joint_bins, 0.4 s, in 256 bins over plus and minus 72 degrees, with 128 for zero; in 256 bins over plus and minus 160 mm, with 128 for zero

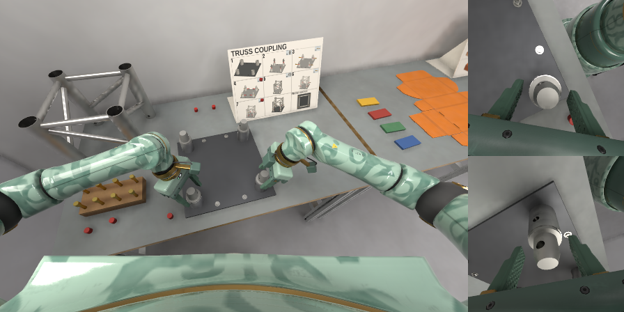R joints 44 37 -64 107 -146 89 123, 390 -99 91, 0 35 -94, -100 2 1, 64. L joints 43 45 -67 115 95 -92 -24, 330 134 92, -14 -31 -94, -92 39 1, 64. Torso joints 391. Base. Head 0 57. Camera 119 0 635, 54 0 -84, 0 -100 0

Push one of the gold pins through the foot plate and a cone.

131 129 129 132 129 133 129 149 131 130 128 132 132 125 132 149 128 128 128 128 128 128
